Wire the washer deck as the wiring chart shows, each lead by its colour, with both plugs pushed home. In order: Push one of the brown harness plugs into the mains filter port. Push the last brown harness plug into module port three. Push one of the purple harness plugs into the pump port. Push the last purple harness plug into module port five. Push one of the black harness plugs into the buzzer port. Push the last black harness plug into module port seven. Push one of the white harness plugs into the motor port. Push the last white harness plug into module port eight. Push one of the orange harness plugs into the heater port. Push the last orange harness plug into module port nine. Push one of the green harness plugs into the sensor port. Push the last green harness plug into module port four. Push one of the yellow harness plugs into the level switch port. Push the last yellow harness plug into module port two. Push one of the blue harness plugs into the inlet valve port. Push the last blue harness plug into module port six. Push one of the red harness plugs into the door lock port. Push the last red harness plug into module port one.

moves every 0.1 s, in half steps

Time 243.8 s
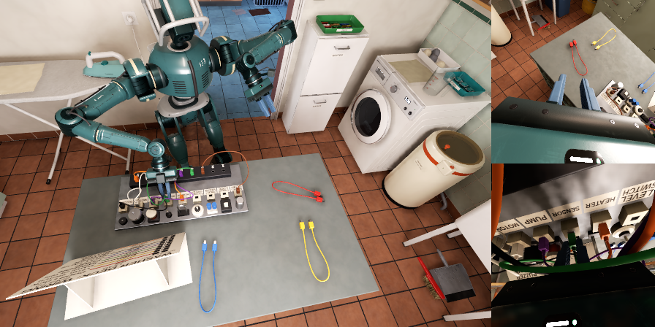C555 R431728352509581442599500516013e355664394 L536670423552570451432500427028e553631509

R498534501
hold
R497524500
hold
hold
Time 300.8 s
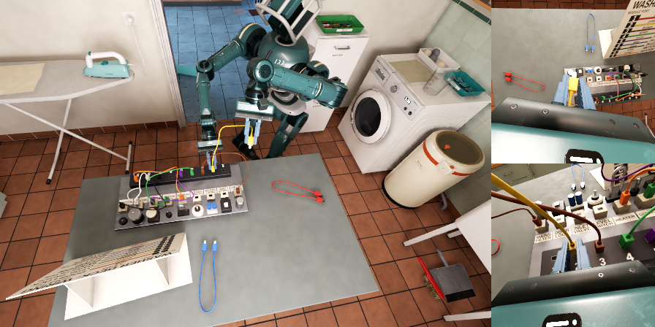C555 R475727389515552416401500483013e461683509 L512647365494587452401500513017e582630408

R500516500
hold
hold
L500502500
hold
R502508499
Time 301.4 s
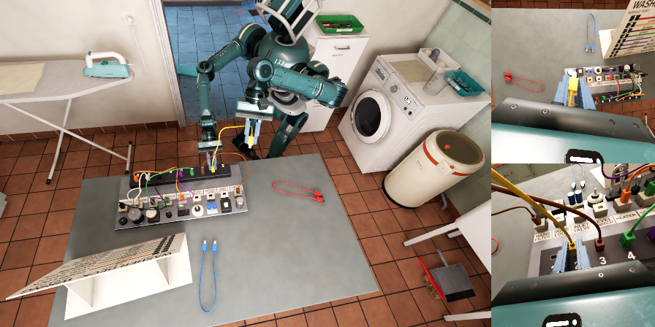C555 R475728390515551416401500483013e461684509 L512648365494587452401500513017e583630408

R500514500
R499520498
R499526498
R499532498
hold
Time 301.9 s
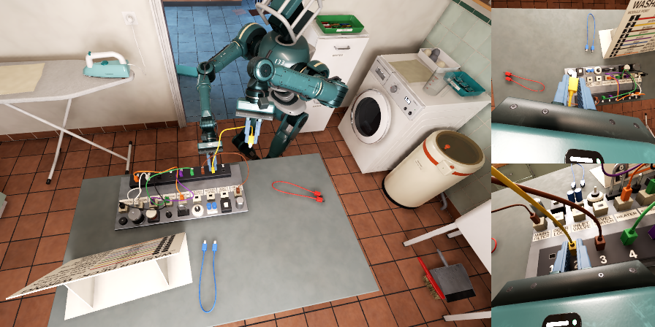C555 R475729390515550415401500483013e462685509 L512647366494587452401500513017e583630408

hold
R499516498
R499510498
R499502498
R500496500503500500500
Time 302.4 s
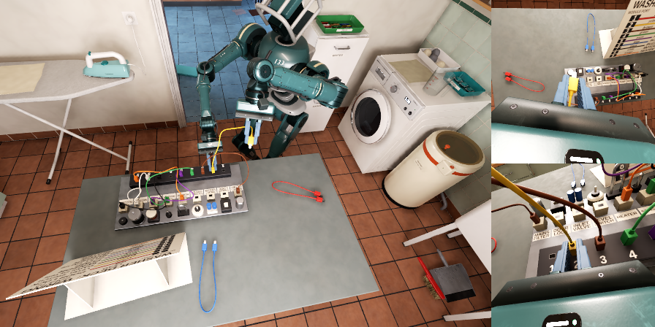C555 R475729389515551415401500483013e461685509 L512648365494587452401500513017e583630408

hold
hold
hold
R500494500500500500515
hold
hold
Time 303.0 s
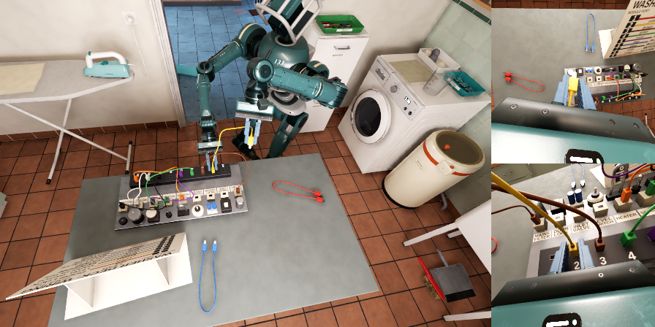C555 R475728389515552416401500483024e461684509 L512647365494587452401500513017e582630408

R498504501
R499498506
R497490517
R494476532
R488464548 L498504501503498500500
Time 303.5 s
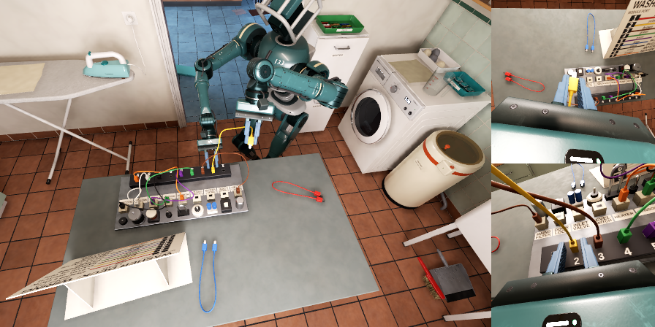C555 R475726393515552416401500483028e458681512 L512648365494587452401500513017e583630408

R478458565507500502500 L494516505510486503500
R467458581514500505500e450442567 L489534508519472506500
R456458592518502507500e452440573 L482550513527460510500
R450462598520504507500e459442580 L479560515532452514500
R449464599521504505500e466450582 L473562517535448517500
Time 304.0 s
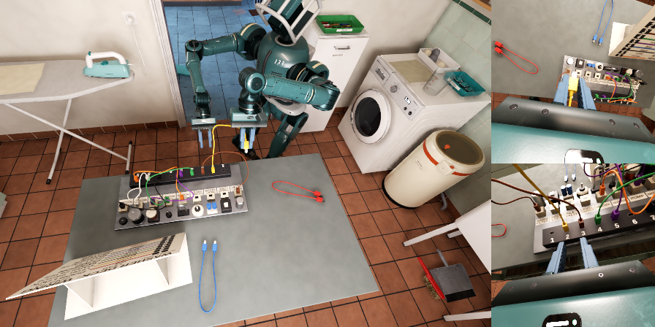C555 R465714415510561421401497485028e445667530 L508658368499595469402493484017e576633407

R452468597518504501500e473458582 L469564518537446520500
R457470594514504499500 L463564517534446522500e483528490
R462474590513506498500 L461566514531444522500
R467478584509508496500 L457564512531444522500
R470484577508508494500 L449564508529444523500
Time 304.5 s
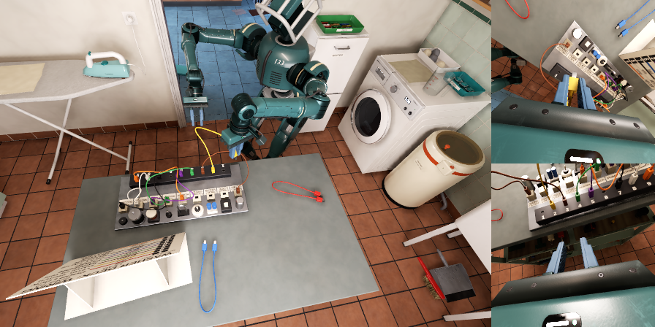C555 R454707440506570429400500491028e439659552 L498675372488599497425489435017e570642405

R471486576506510495500 L442560503526444525500
R473486574506510495500 L438558496523444528500
R476486575506510495500 L434556491521444529500
R476486575506512498500 L429556485518442529500
R472486577508512501500 L426556477514442529500
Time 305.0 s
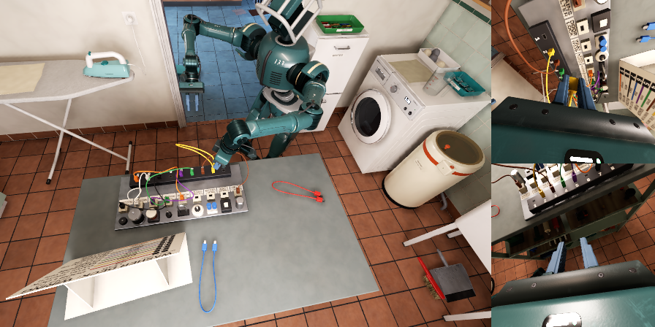C555 R447703460502573432400504501028e440658572 L481691371463593506472495404017e567653402

R471484578512512503500 L426554473510440530500
R473486572512510503500 L432556471506446528500
R478488558510508503500e514488547 L443562477504458522500
R487492539507504502500e511490532 L463574483502472516500
R495496516504502502500e504498512 L483584490499486508500
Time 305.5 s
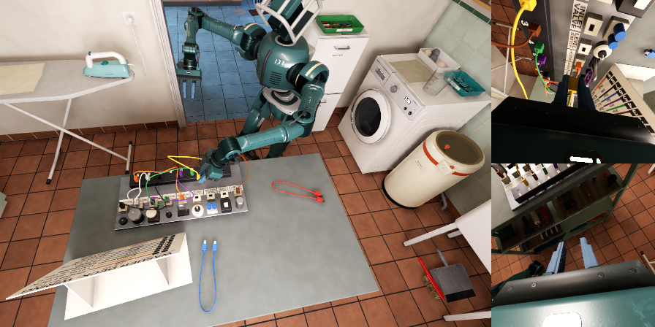C555 R441699477494579439400500510028e443656586 L465708365445583492516501401017e564663402

R498500504 L493582490
L492570486
L488548484
L487524482
L489508485
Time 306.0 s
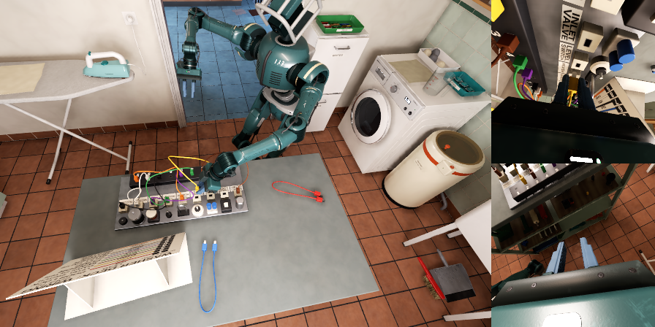C555 R441699478494579439401500510028e443656586 L462724361444582490517500401017e558672404

hold
hold
hold
hold
L498514497
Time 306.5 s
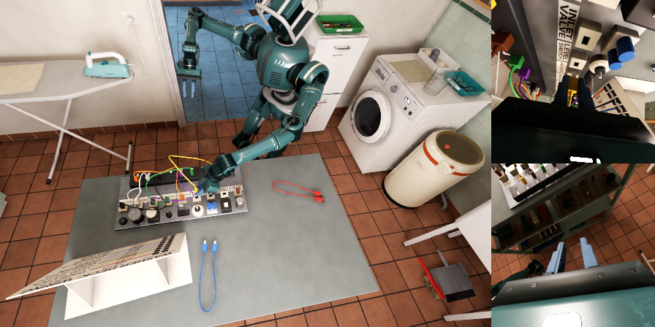C555 R441699478494579439401500510028e443656586 L462724360444582490517500401017e557672405

L495526496500502500500
L493528498
L495522496
L499518498
L500516500
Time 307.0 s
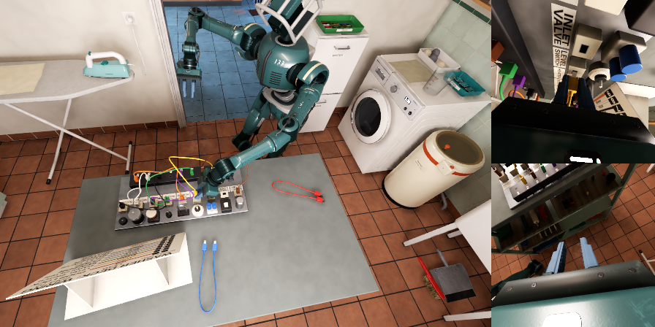C555 R441699478494579439401500510028e443656586 L460730360443582491516500401017e553676407

L500516500
L500514500
L500514500
hold
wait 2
L500514500
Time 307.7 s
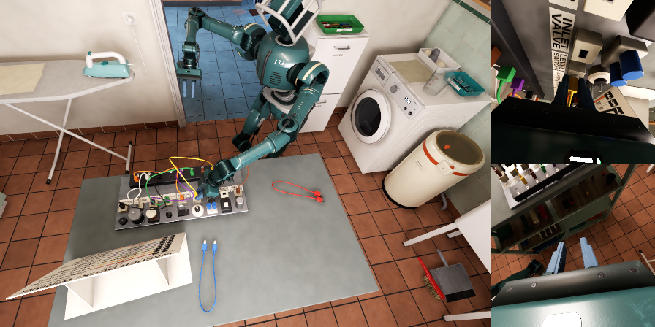C555 R441699478494579439401500510028e443656586 L460732360443582491516500401017e553677407

L500520500
L500526500
L500532500500502497500
L500532500
hold
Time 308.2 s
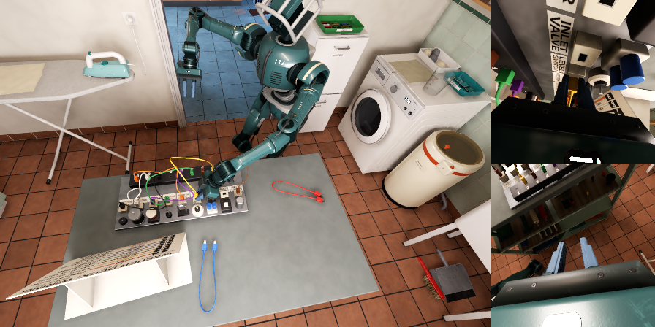C555 R441699478494579439401500510028e443656586 L460734360442581491516500401017e553678407

L498504497500500500500
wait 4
L498502497
L498500497
hold
L498498497
hold
hold
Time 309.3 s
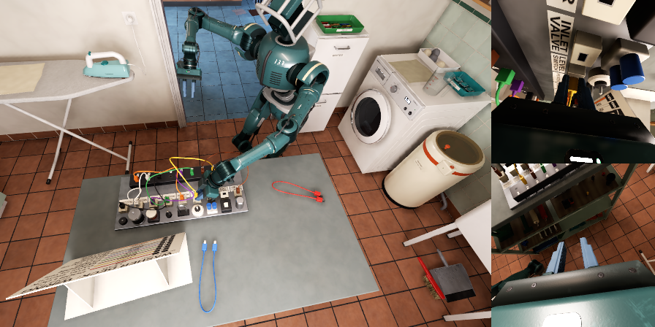C555 R441699478494579439401500510028e443656586 L460734360443582492516501401017e553678407

L498498497498500501511
hold
L499500498
hold
L503494500
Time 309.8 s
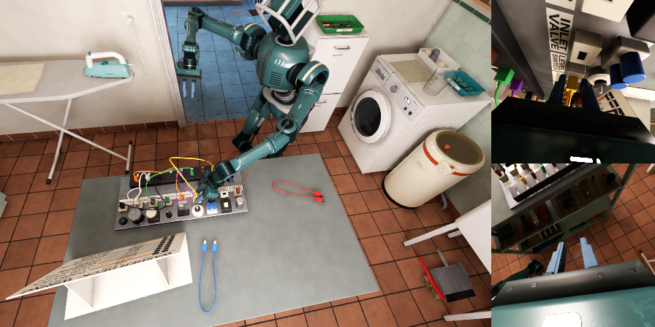C555 R441699478494579439401500510028e443656586 L460733359442581491516500401028e553678407

L506484501
L511466502
L514444502
L511424502
L507412502
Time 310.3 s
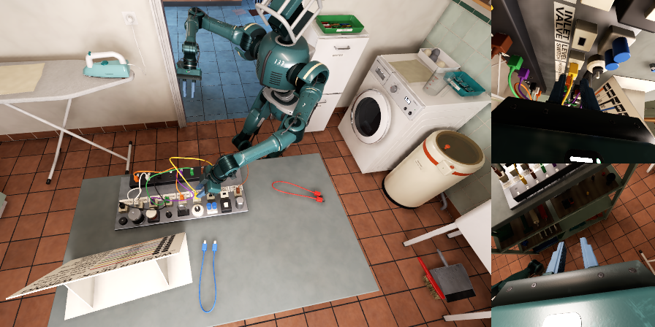C555 R441699478494579439401500510028e443656586 L463722360442581491516500401028e559671404

L504408505
L505408506500504497500
L512422516500516493512
L523444535498532484500
L534462547495544476500
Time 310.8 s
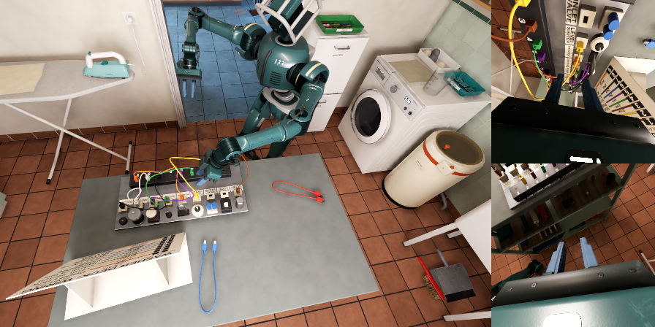C555 R441699478494579439401500510028e443656586 L465701363445583495507499400036e560660404

L540472555492552472500
L543476558489558471500
L541478556485560473500
L540480555485558476500
L538480552483558477500
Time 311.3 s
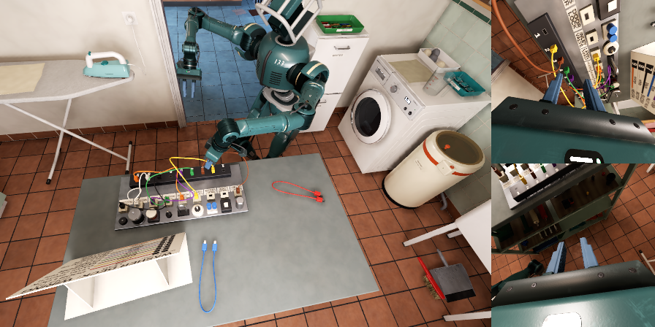C555 R441699478494579439401500510028e443656586 L476694377468594507457492410040e562653404

L537480550482560479500
L533480548480560480500
L530482548480558480500
L529482546480558483500
L528480544478558487500
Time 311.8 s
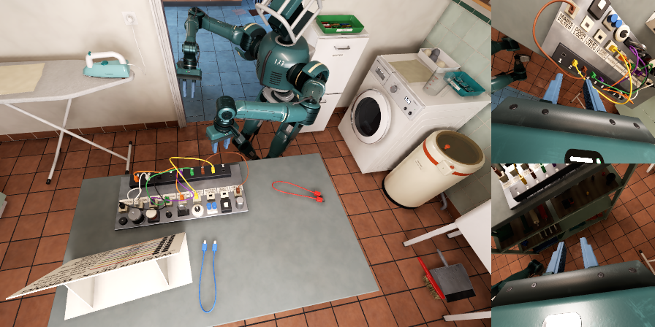C555 R441699478494579439401500510028e443656586 L486688391490599499412491453040e565648405

L526480543477558489500
L522478543477560489500
L520478545476560491500e520474503
L521476546474558495500
L521476546473558497500
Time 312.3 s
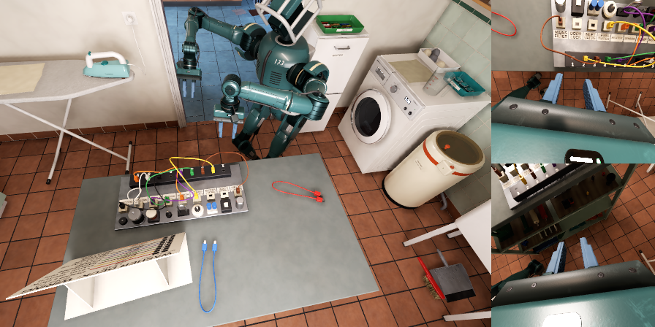C555 R441699478494579439401500510028e443656586 L493682403493598480401494509040e571641405

L520476545473556500500
L519476546474556502500
L516476543477548502500
L511482532482536503500
L506490518491522504500
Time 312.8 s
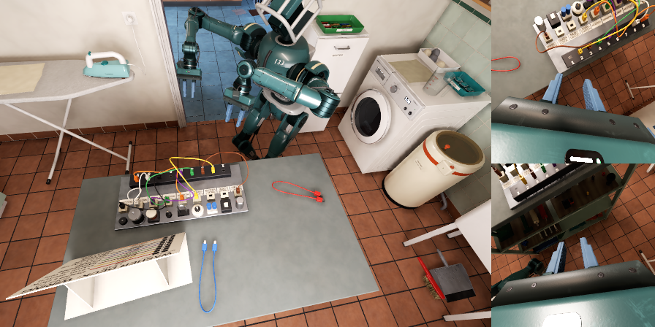C555 R441699478494579439401500510028e443656586 L498676414478591465415500553040e578638404

hold
L501500502500502500500
L500500500
hold
B503499503
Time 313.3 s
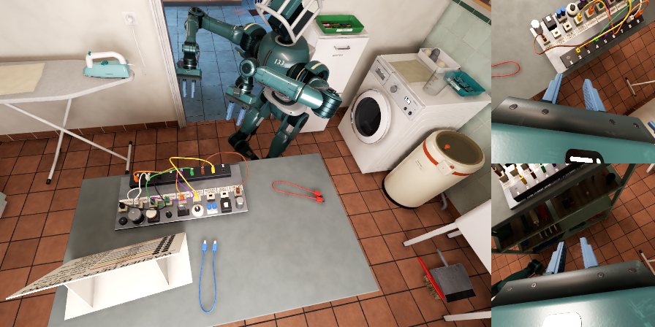C555 R441699478494579439401500510028e443656586 L498676415475590465418500557040e579638404

B512496512
B525493525
B537489537
B548487547
B556485555
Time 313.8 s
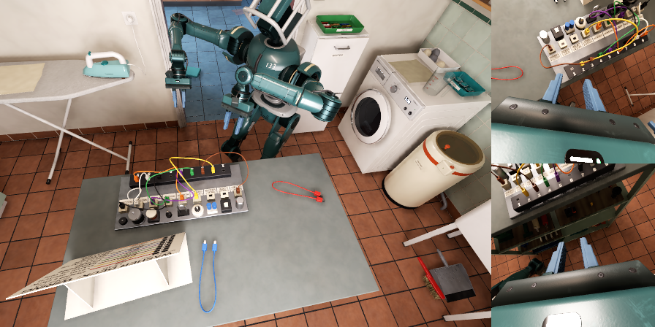C555 R431699455501579439400500498028e423656567 L496675400480590462411500546040e578638400

B560484559
B560484560
B558485558
B552486553
B544488544
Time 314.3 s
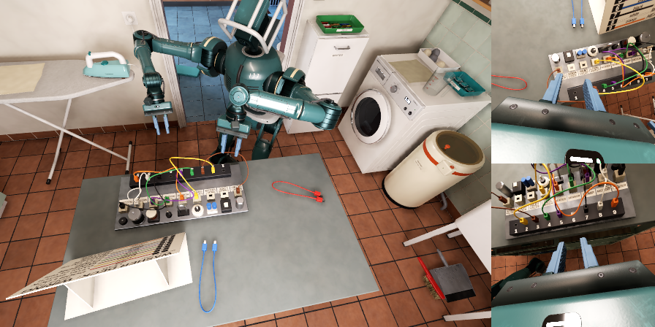C555 R421699413514579441403500476028e390656520 L496676373489590459403500526040e577638391

B534490534
B521494522
B508497509
hold
hold
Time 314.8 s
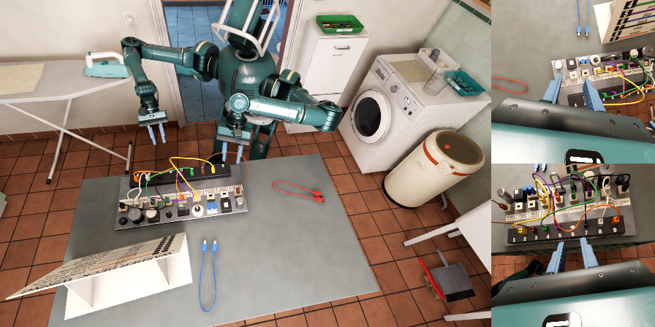C555 R420699403518579442404500471028e381656503 L497676366491590458402500521040e576638388

hold
hold
hold
hold
L497512482497500500500
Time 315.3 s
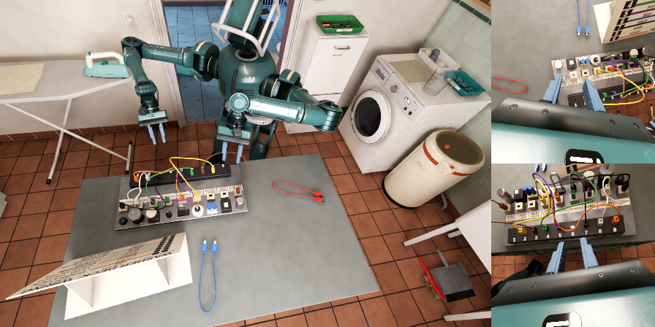C555 R420699403517579441404500471028e381656504 L497676367491590458402500521040e577638388

L493528463494498502500
L487550438492498503500
L485566419491498502500
L484578410493500500500
L483584413496500501500
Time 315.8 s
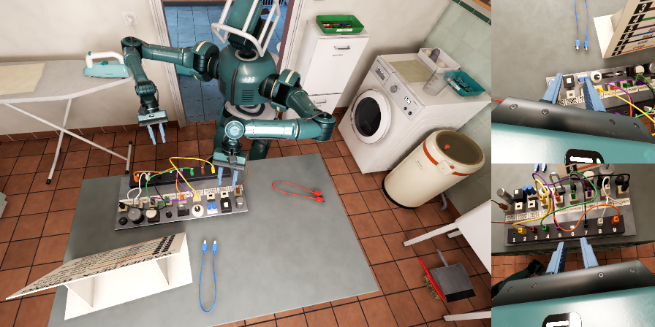C555 R420699403517579441404500471028e381656504 L493692347490587452402500519040e574646384

L483588419497502502500
L482590421495502504500e475542486
L483594423494502502500e472540488
L484596427491504502500
L485596432490504500500
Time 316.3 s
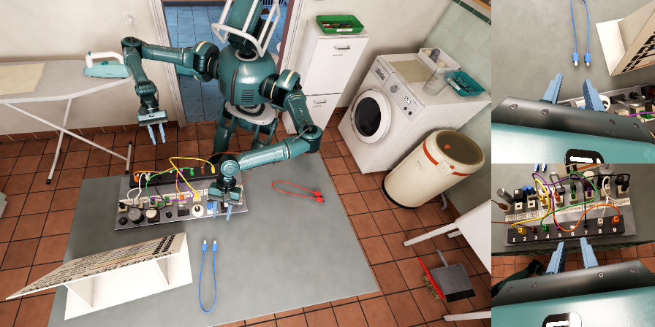C555 R420699403517579441404500471028e381656504 L488717327488585449402499521040e566658381

L484592437490504500500
L486572451491502502500
L491550467494502502500
L495524484
hold
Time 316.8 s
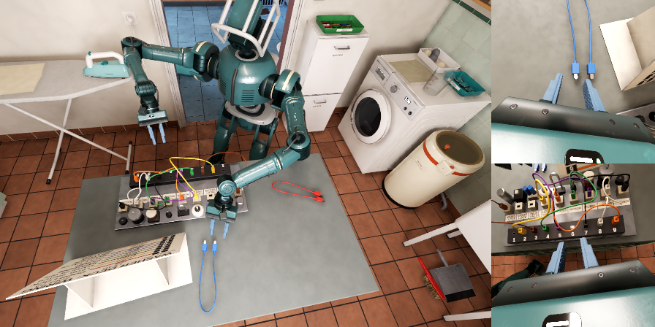C555 R420699403517579441404500471028e381656504 L486731317487582445403500523040e559668379

hold
L500500500
L499504496498500501492
L494520482500502500500
L489536471500504500492
L488540469500504500500
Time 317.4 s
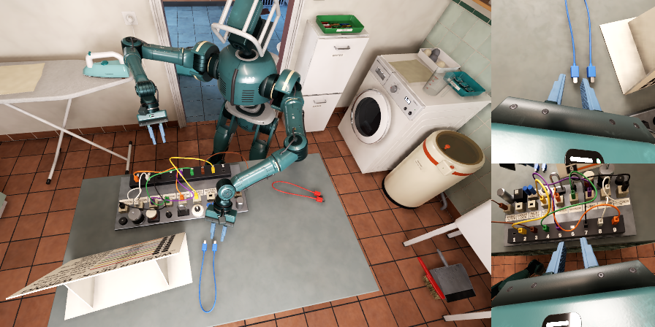C555 R420699403517579441404500471028e381656504 L485735314486582445403500524030e556671379

L491536474
L494528482499502498500
L496522488
L498522494
L499520496
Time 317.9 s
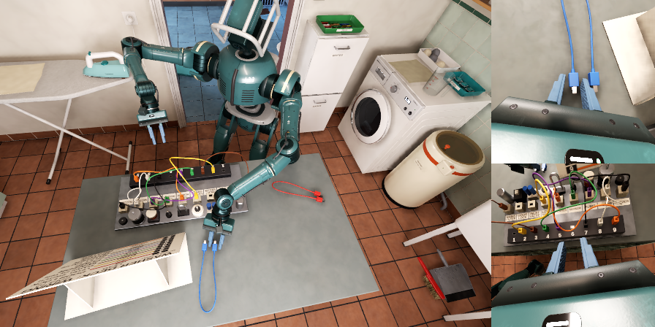C555 R420699403517579441404500471028e381656504 L483743309486582445403500526030e551676380

L499512498
hold
hold
L499504498
L499502498500500500471
L499500498
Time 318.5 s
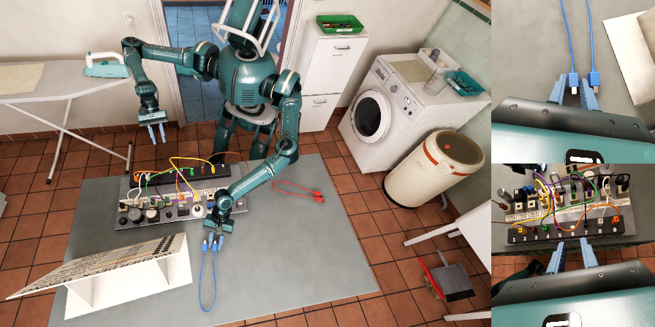C555 R420699403517579441404500471028e381656504 L482743309485582444403500526022e550677380

hold
hold
hold
hold
L500494500
L503486500
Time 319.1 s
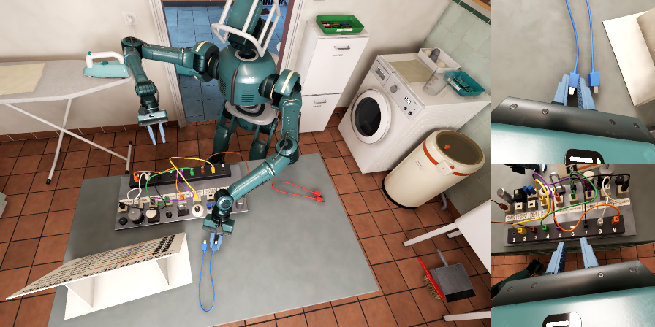C555 R420699403517579441404500471028e381656504 L483742309485582444403500526017e550676380

L517478503503504500500
L534480505506508498500
L558488507508514497500
L571500512510518497500
L578504512510518497500e577490503
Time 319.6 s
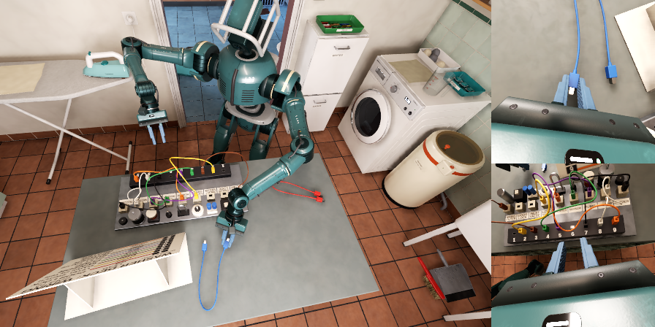C555 R420699403518579441404500471028e381656504 L494739311482585450406500535017e564673380

L579504514510518497500e576488509
L579504514511520495500
L581504515511520495500
L579504516510520497500
L579502516509522498500
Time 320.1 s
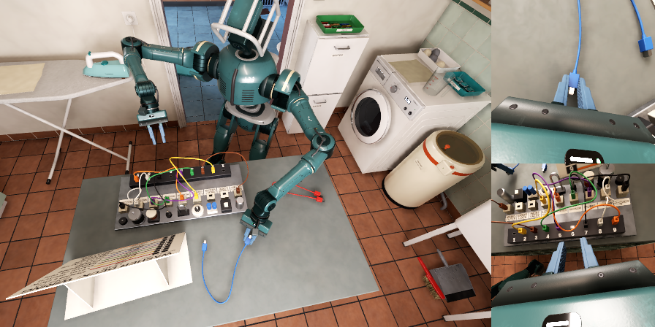C555 R420699403518579441404500471028e381656504 L517740315476590463415499553017e583672383

L580502518507522500500
L579502519507522500500
L579502519507522500500
L579502519506522501500
L578500522503522500500
